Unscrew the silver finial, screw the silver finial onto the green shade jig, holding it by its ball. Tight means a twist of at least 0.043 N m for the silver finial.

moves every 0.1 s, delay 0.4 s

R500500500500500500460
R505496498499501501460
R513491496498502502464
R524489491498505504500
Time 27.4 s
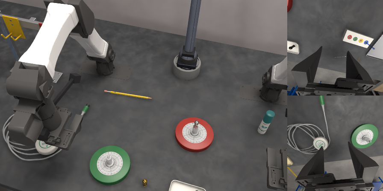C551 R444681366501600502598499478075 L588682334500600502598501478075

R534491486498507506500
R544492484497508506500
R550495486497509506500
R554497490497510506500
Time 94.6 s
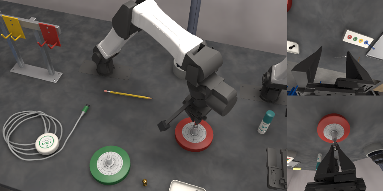C551 R542686374528594522423508563013 L588682334500600502598501478075

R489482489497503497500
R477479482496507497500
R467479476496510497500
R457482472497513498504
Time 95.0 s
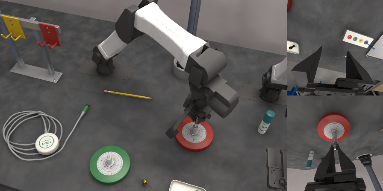C551 R542686375524594525414508551013 L588682334500600502598501478075

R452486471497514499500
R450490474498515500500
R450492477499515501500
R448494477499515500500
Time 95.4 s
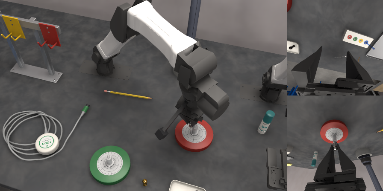C551 R535682368528594521419512557014 L588682334500600502598501478075

R445495478499515500500
R443497482499516500500
R443499486500515501500
R446501491500514501500
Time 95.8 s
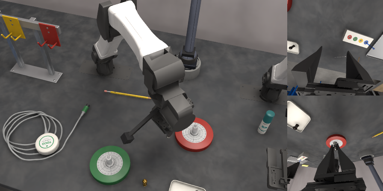C551 R516679357532594513432513572013 L588682334500600502598501478075

R451502493501513501500
R461507497502510501500
R472510498503508501500
R482511500
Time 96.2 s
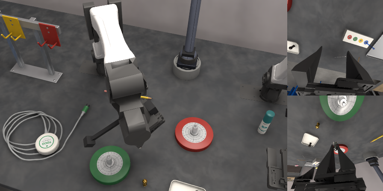C551 R495679349533594506448513584013 L588682334500600502598501478075

R489510500502503500500
hold
hold
hold
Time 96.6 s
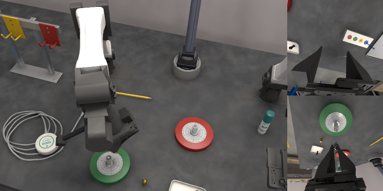C551 R480681347533594504460510591013 L588682334500600502598501478075

R497506500502502501500
R495508499502503501500
R493511499502504500500
R492513499502504500500
R493513500
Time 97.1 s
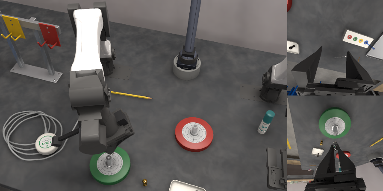C551 R478683347533594504462510592013 L588682334500600502598501478075

R495511501
R497509501
R498506501501501500500
R498504500
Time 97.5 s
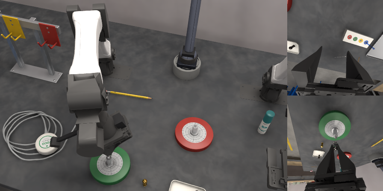C551 R476685346533594504466508594013 L588682334500600502598501478075

hold
hold
hold
R498503503502501500500
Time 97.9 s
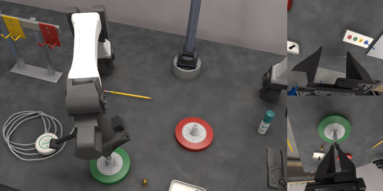C551 R475687347533594504466507594013 L588682334500600502598501478075

R497503505
hold
R498503501
R498503501
R498504501
hold
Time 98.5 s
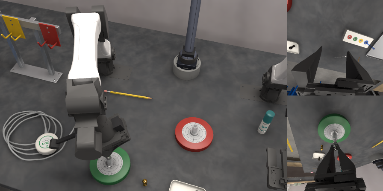C551 R475688347533594505467507594013 L588682334500600502598501478075

hold
R498503501500525499500
R498502501499549498500
R500502501500562497500
R502502501500564496500
R501503502500564496500
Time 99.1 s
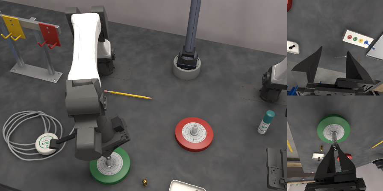C551 R475688347533594504469507595013 L588682334500600502598501478075

R501503502500564496500
R502504502500564496500
R502504502500564496500
R502506502500564496500
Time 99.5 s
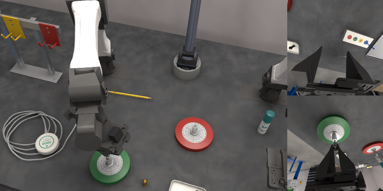C551 R475688347529593476550507586013 L588682334500600502598501478075

R502507501501564497500
R502507501501564497500
R502506500501564496500
R502506500501564496500
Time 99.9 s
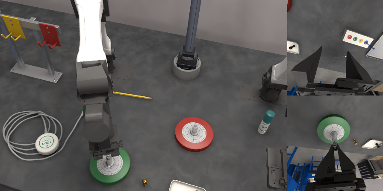C551 R475688348505592460599502516013 L588682334500600502598501478075

R501505499501564497500
R500504499501564496500
R499504498501561496500
R500503499501540498500
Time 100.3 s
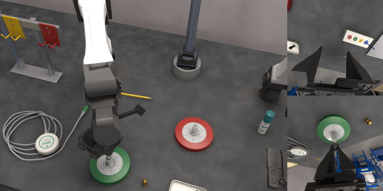C551 R475688348477592469575496434013 L588682334500600502598501478075

R500503498501518499500
hold
R500502498
hold
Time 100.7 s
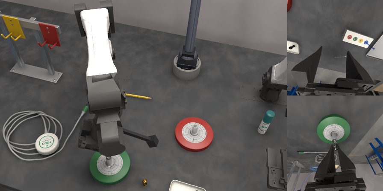C551 R475688348466594495501495400013 L588682334500600502598501478075

R500503498501502500500
R499503499501499500512
R498501499501478501500
R498500500500453502500
R497498502500439502500
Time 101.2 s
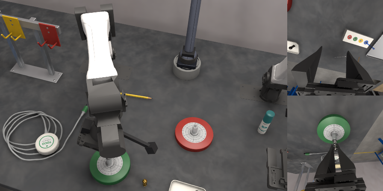C551 R475688348466594498494496400013 L588682334500600502598501478075

R498496501499435502500
R499495499499435501500
R498496499500436502500
R497496499500435503500
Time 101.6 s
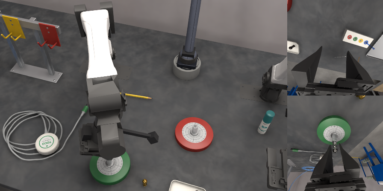C551 R475690348468594487533498406025 L588682334500600502598501478075

R497498499501435503500
R498499499501435503500
R499500498502436503500
R499500497502436504500
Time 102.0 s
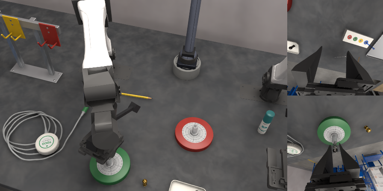C551 R475689348488594467594500467025 L588682334500600502598501478075

R500501496501435504500
R500502496501436504500
R500502497501436505500
R502501498501436506500
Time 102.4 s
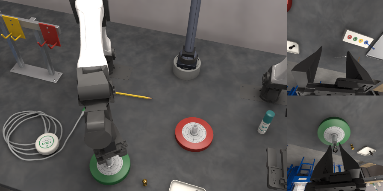C551 R474689348511594468590504543025 L588682334500600502598501478075

R503501500501440506493
R502501500501459504500
R502501500500484501490
R502500500500519499500
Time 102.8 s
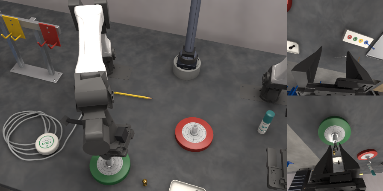C551 R475689347526596489512508599025 L588682334500600502598501478075

R501500501499546497496
R500500502499561496500
R501500502499564496500
R502500502499565496500
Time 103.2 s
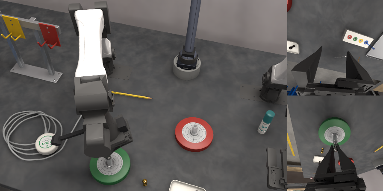C551 R475689347524597500470507595013 L588682334500600502598501478075

R502500502499564496500
R502501502499564496500
R502501501499564496500
R502502501500565497500
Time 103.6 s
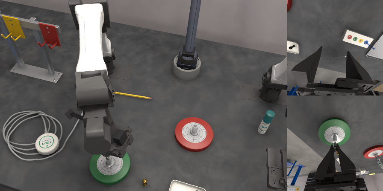C551 R474689348521596483539507592013 L588682334500600502598501478075

R502504501500565497500
R502503500500565497500
R502503500501565497500
R502503499501565497500
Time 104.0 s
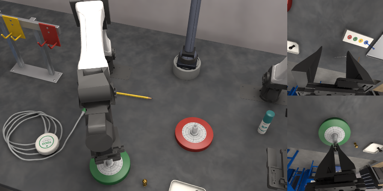C551 R475689349502595470599503516013 L588682334500600502598501478075

R501503499501564497500
R499502499501565497500
R498502499501560497500
R498501499501541498500
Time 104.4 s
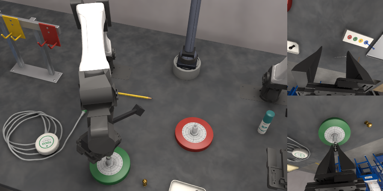C551 R476689349483596477575498434013 L588682334500600502598501478075

R498501500501515500512
R499500500501481502500
R499498501500454503500
R497498501499440504500
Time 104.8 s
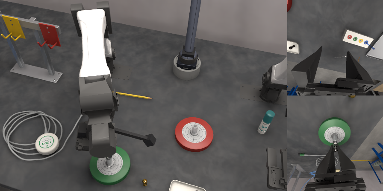C551 R476689348476597496501496400013 L588682334500600502598501478075

R496497502499435504500
R496496500499435503500
R498495499498434503500
R498495499498435503500
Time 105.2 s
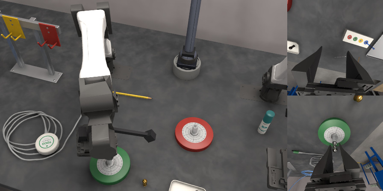C551 R476689348477597489534497406025 L588682334500600502598501478075

R497496499499435503500
R498499498499435503500
R498500497500436503500
R499500498500436503500
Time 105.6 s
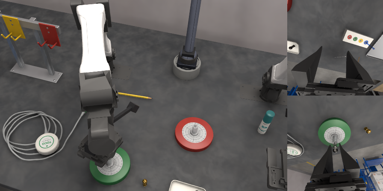C551 R475689348490596472594500467025 L588682334500600502598501478075

R499499497500436503500
R500501497500436503500
R500502497500436503500
R501503498500436503500
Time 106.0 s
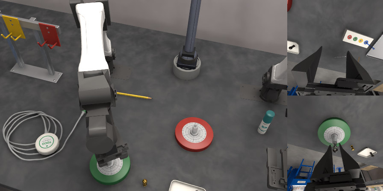C551 R474689348511596474585505553025 L588682334500600502598501478075

R501502498500440502486
R501501498501460501500
R500501498501483500500
R500501498500496500496
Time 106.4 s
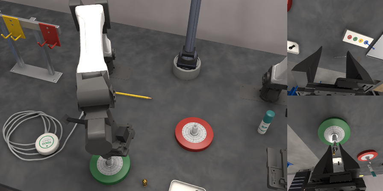C551 R474689347524597490512508599025 L588682334500600502598501478075

R500501498500499500500
hold
R499501498
R499500498500504500500
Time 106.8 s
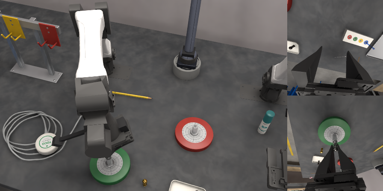C551 R475689347524597502466507594013 L588682334500600502598501478075

R500499499499524499500
R500497501499548498500
R499497502499562497500
R499497503499565497500
R499497503499565497500
R499497503500565497500
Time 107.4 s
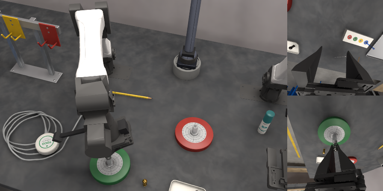C551 R475689347525597497485507599013 L588682334500600502598501478075

R500498503500564497500
R501498502499564497500
R502500502500565497500
R502501502501564498500
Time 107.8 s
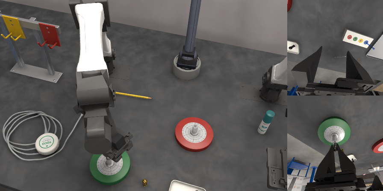C551 R475689347517596477568506573013 L588682334500600502598501478075

R503500502501564498500
R503500502501564498500
R503499501500564497500
R503499501500564497500
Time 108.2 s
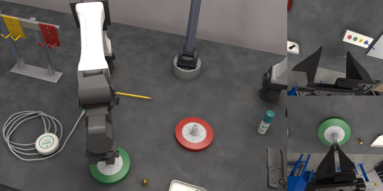C551 R475689348497596471600501493013 L588682334500600502598501478075

R501499500501564497500
R500499499501561497500
R500499499501540498500
R501498499500515499512
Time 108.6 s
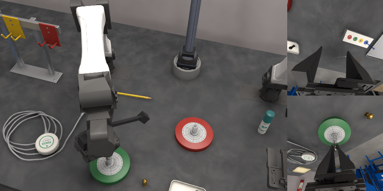C551 R475689348479596482558497419013 L588682334500600502598501478075

R502497499499481501500
R501496500498454503500
R499496502498439503500
R497495502499435503500
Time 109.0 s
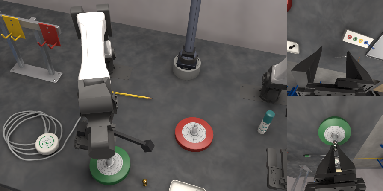C551 R475689349476597499495498400013 L588682334500600502598501478075

R498495500499434503500
R499496499498434503500
R499497499498434503500
R499498499499435503500
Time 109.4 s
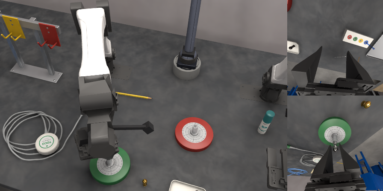C551 R475689349478596484552498415025 L588682334500600502598501478075

R498499498499436503500
R498500498500436503500
R498499498500435503500
R499499498500435503500
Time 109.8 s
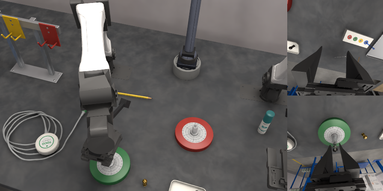C551 R475689348496596471599501489025 L588682334500600502598501478075

R500500496499436502500
R501502497500436503500
R501502498501436503500
R501501498501440503493
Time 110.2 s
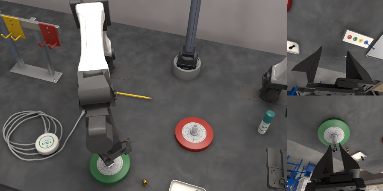C551 R474689348514596475578505562025 L588682334500600502598501478075

R501501499500460501500
R500500500500486500492
R500499500500521499500
R500498501500547498496
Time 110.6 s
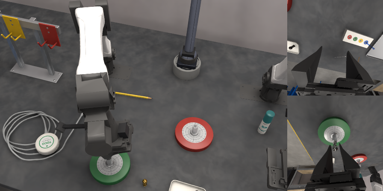C551 R475689347524597496490507599025 L588682334500600502598501478075

R499498502499561497500
R499499502499564497500
R499499503499565497500
R500500503499565497500
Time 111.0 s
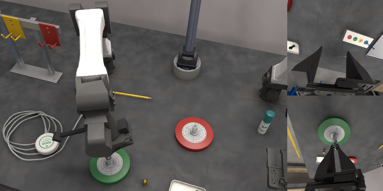C551 R475689347524597497486507599013 L588682334500600502598501478075

R500500503500565497500
R501500503500564497500
R501501503500564497500
R502503503501564497500
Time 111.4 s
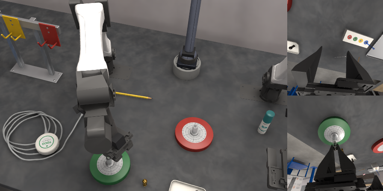C551 R475688347517596477567506574013 L588682334500600502598501478075

R502503502501564497500
R503503502501564497500
R503503501501565497500
R503503501501565497500
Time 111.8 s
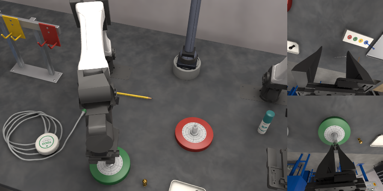C551 R475688348497595470600501494013 L588682334500600502598501478075

R502502500502564497500
R501502500502561496500
R501501499501541497500
R502501499500515499512
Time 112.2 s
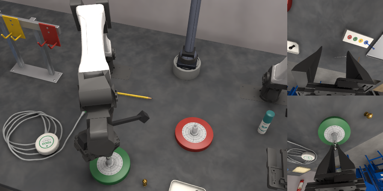C551 R475689348479596481558497419013 L588682334500600502598501478075

R502499499500481501500
R501498500500454503500
R499499501499439503500
R497497502499435503500
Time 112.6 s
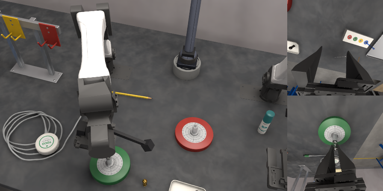C551 R475689348476597498495497400013 L588682334500600502598501478075

R497495500498435503500
R498495498498435503500
R498497499498434503500
R498498500499435503500
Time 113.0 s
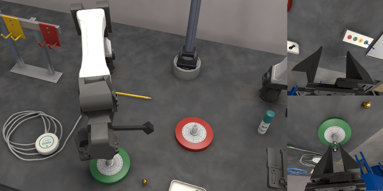C551 R475690349478596484553498415025 L588682334500600502598501478075

R498499500500436503500
R499499498500436503500
R499499498500436502500
R499499498500435502500
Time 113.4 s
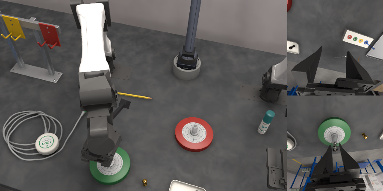C551 R475689348496596471599501490025 L588682334500600502598501478075

R499499497499436503500
R500501497500436503500
R501503498501436503500
R501503498501440502486
